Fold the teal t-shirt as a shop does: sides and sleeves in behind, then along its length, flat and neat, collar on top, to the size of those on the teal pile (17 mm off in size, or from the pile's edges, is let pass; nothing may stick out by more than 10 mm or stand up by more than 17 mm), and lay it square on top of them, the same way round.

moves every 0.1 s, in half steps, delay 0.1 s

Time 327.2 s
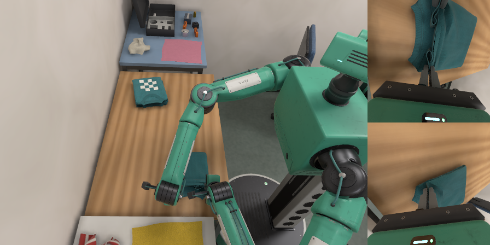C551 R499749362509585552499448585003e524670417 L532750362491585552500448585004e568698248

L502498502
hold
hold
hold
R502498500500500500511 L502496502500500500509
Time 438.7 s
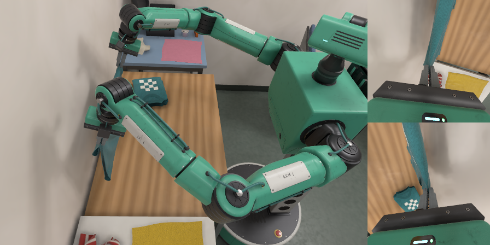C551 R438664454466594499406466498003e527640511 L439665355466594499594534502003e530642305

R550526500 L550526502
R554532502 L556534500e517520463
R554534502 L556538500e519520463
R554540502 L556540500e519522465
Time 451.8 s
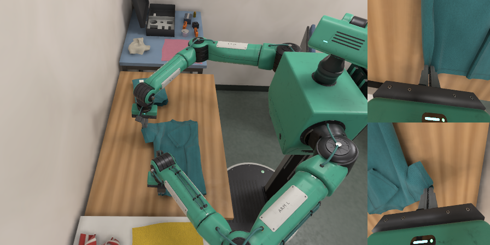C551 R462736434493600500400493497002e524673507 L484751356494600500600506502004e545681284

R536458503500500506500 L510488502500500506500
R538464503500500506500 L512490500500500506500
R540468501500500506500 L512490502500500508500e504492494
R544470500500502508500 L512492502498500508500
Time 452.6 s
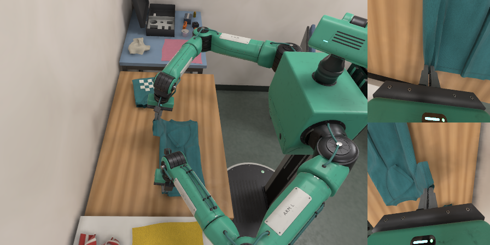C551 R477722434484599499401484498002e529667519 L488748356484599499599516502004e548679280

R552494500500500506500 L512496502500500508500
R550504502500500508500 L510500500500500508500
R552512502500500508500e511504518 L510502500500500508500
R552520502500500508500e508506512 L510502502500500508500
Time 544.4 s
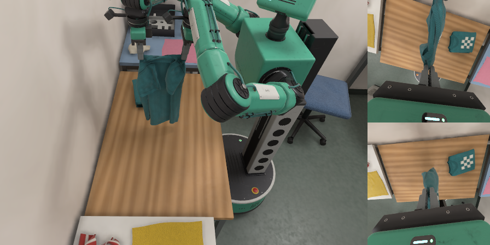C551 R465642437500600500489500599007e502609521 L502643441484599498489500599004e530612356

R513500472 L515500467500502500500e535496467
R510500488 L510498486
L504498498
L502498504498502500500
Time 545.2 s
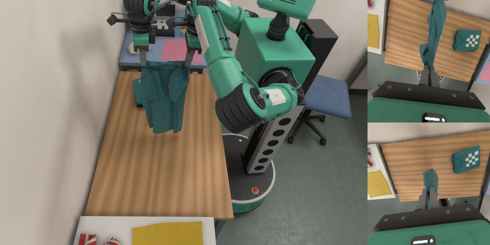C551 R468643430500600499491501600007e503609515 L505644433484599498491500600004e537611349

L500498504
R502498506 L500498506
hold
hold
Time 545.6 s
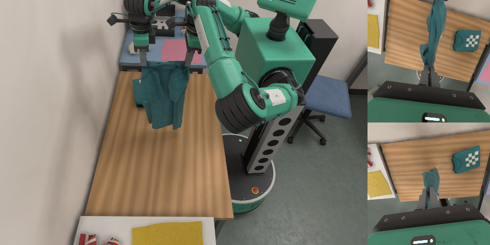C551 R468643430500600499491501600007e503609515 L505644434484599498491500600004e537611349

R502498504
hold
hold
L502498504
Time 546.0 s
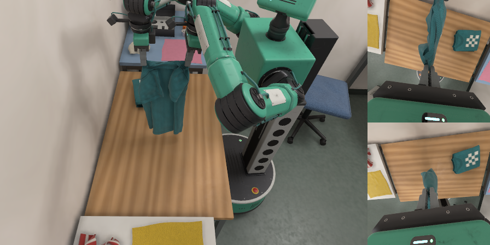C551 R468643430500600499491501600007e503609515 L505644434484599498491500600004e537611349

hold
hold
hold
B499505502
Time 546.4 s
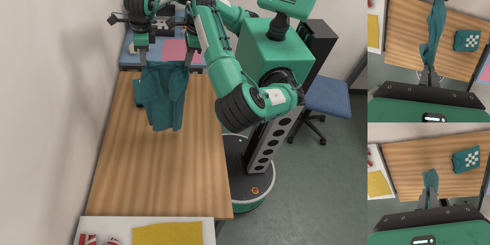C551 R468643430500600499491501600007e503609515 L505644434484599498491500600004e537611349

B497516507
B495530514
B493544521
B491554525
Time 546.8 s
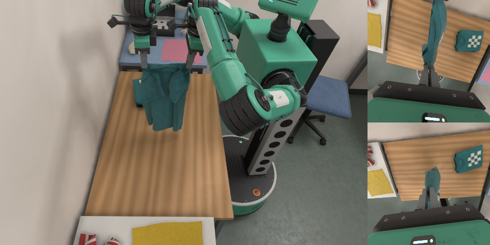C551 R470643424500600498489502599007e504609507 L507643428485599497489501599004e541611342

B489560528
B489561529
B489559528
B491551524
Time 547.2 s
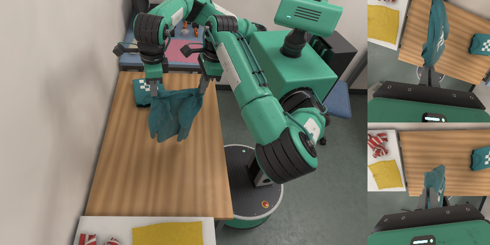C551 R482643387500600499481501598007e508609475 L519644394485599497481500598004e559611313

B492542520
B495528514
B498514507
hold
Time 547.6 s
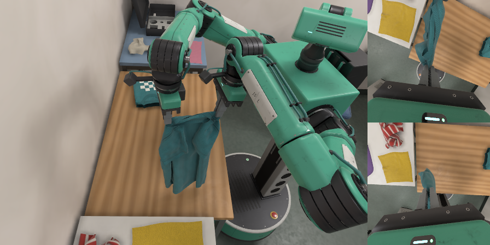C551 R492643363500600500476500597007e513609452 L528644372485599496476500597004e573611294

hold
hold
hold
hold
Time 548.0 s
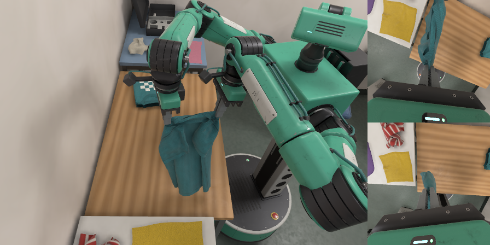C551 R492643363500600499475501597007e513609451 L528644372485599495475501597004e574611293

hold
hold
hold
R502498504 L502498504
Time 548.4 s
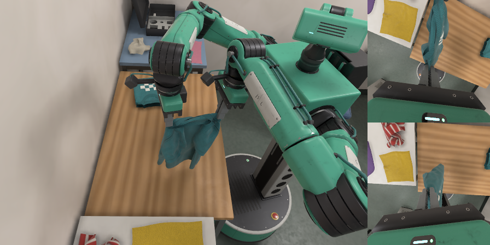C551 R493643361500600499475500597007e514609451 L529644370485599496475500597004e574611292

hold
hold
hold
hold
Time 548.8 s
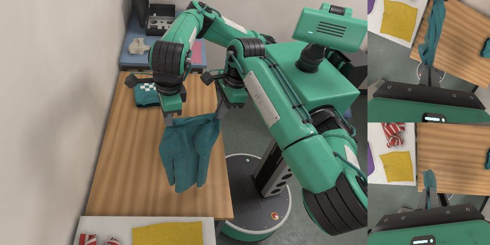C551 R493643361500600499475501597007e514609451 L529644371485599496475500597004e574611292

hold
hold
hold
hold
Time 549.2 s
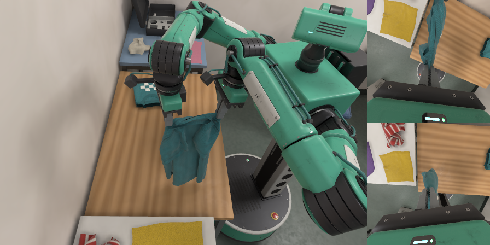C551 R493643361500600499475501597007e514609451 L529644371485599496475500597004e574611292

hold
hold
hold
hold
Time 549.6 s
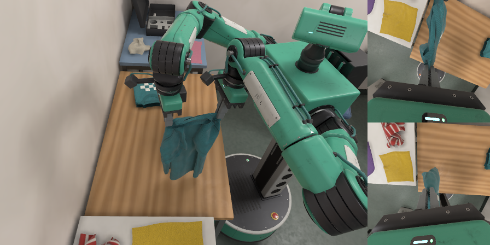C551 R493643361500600499475501597007e514609451 L529644371485599496475500597004e574611292

hold
hold
hold
hold
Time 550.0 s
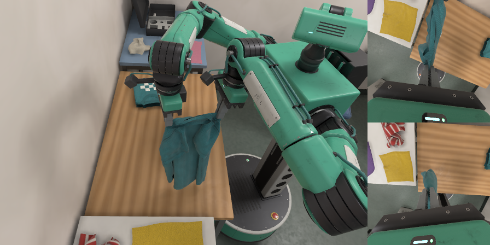C551 R493643361500600499475501597007e514609451 L529644371485599496475500597004e574611292

hold
hold
hold
hold
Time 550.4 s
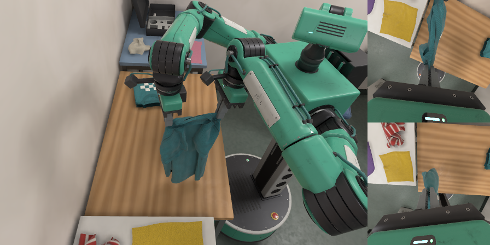C551 R493643361500600499475501597007e514609451 L529644371485599496475500597004e574611292

hold
hold
hold
hold
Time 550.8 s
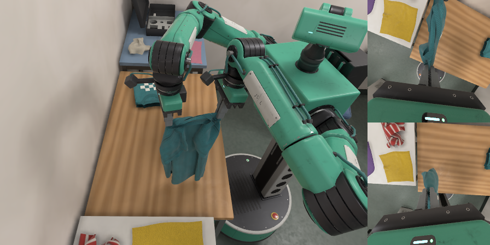C551 R493643361500600499475501597007e514609451 L529644371485599496475500597004e574611292

hold
hold
hold
hold
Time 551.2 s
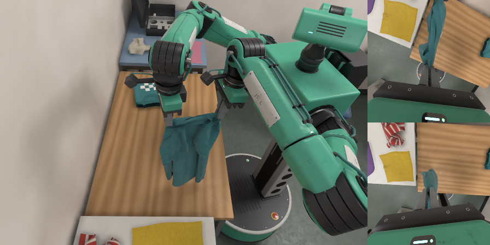C551 R493643361500600499475501597007e514609451 L529644371485599496475500597004e574611292

hold
hold
hold
hold
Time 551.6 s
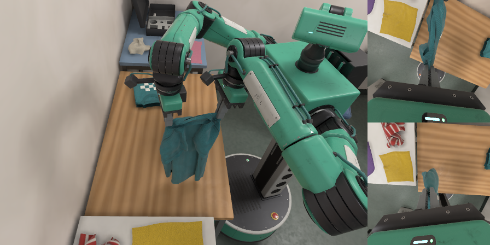C551 R493643361500600499475501597007e514609451 L529644371485599496475500597004e574611292

R502510506 L502510506
R504526510 L504526510
R505542516 L507542516
R505548520 L507550520
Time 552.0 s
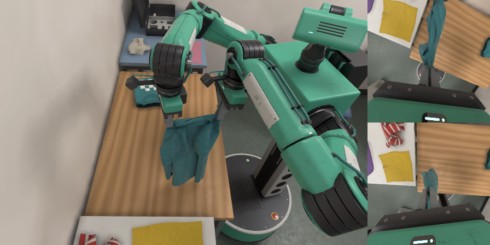C551 R493645362500600499475501597007e513610452 L529646371485599496475501597004e574612292

R505554524 L505556526
R501558530 L503558532
R495558538 L495558538
R490556544 L489556542e461510525
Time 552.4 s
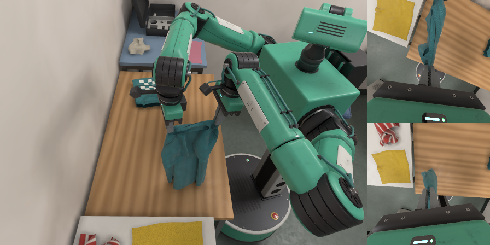C551 R494657366500600499475501597007e508614458 L530658376485599495475501597004e569615293

R486554549 L490554546
R488550548 L490550548
R490548550 L490548550
R490548552 L490546550
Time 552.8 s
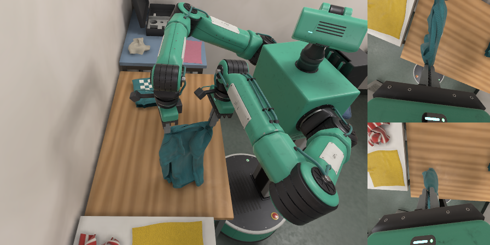C551 R491669375500600499475501597007e503618468 L527670385485599495475501597004e561617299

R488548552 L490546552
R488546552 L490546552
R488544552 L490546552
R488546552 L490544552
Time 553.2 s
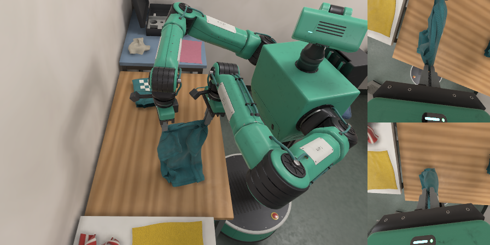C551 R488679386500600499475501597007e500623479 L524680396485599495475501597004e551620309

R488546552 L490546550e462516547
R490548550 L490548550e465514543
R490548548 L490548548e465520543
R490548548 L490548548
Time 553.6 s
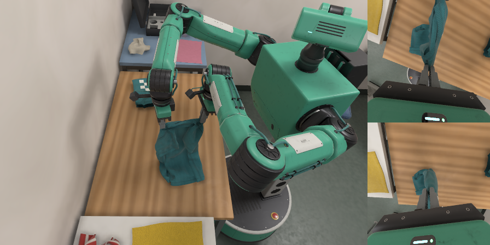C551 R485689397500600499475501597007e498628489 L522690406485599495475501597004e543623319

R488548548 L492548548
R490550548 L490548548
R490548548e499520538 L490548546
R490548548 L490548546
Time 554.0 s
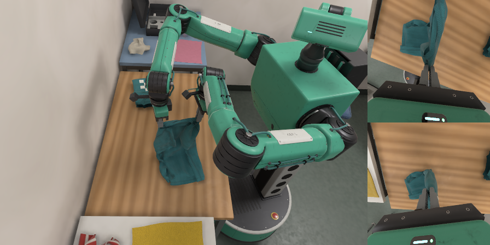C551 R483700407500600499475501597007e497634499 L519700416485599495475501597004e536628329

R490548548 L492548548
R488548548 L492548548
R488548548 L490546548
R490548548 L490546548
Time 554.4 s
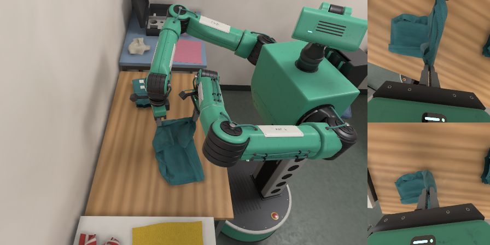C551 R480710417500600499475501597007e497638508 L516711427485599495475501597004e530635340

R490546550502500502500 L490546548502500502500
R490546550 L492546550e486530553
R488546548 L490546548
R488548548 L490546548
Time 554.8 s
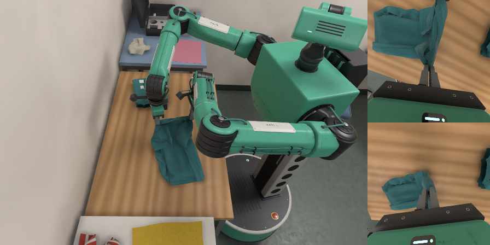C551 R478720427500600499475501597007e499643516 L514721437485599495475501597004e527641351

R488548548 L490546548
R490548548 L490546548
R490546548502500502500 L490546550504500502500
R490546548504500502500e507518520 L490548550
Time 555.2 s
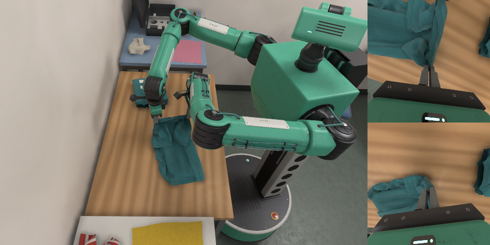C551 R475731438500600499475501597007e501649523 L511731448485599495475501597004e525649362

R490548548504500502500e507516518 L490548548504500502500
R490548548504500502500 L490546546504500502500
R490546544506500502500 L492546544506500502500e501534540
R489542540506500502500 L493542540506500502500
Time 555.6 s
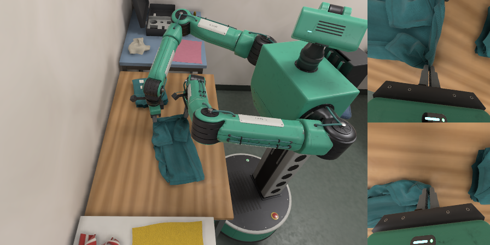C551 R472741448499600502475498597007e503653529 L508742458484599498475498597004e524657372

R493536530506500502500 L493532530506500502500
R497524522 L497524522506502502500
R498510510502500502500 L500512510
hold
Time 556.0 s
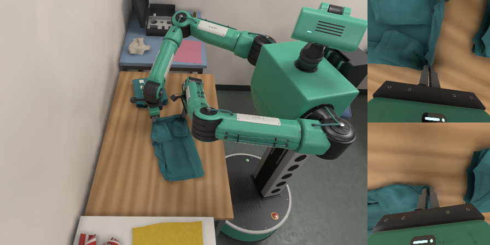C551 R470749455499600506475494597007e503656531 L506750465483599502475494597004e525663378

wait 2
L502498500
hold
R502498496
R502498494
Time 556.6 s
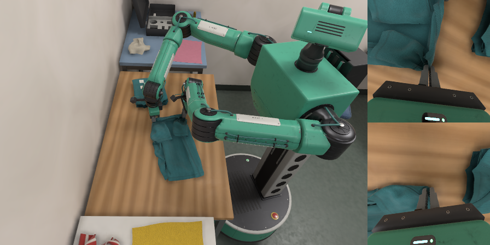C551 R470750456498600506475494597007e504656531 L506750465483599502476494597004e525663378

R502498494
hold
hold
hold
R502508502 L502508502
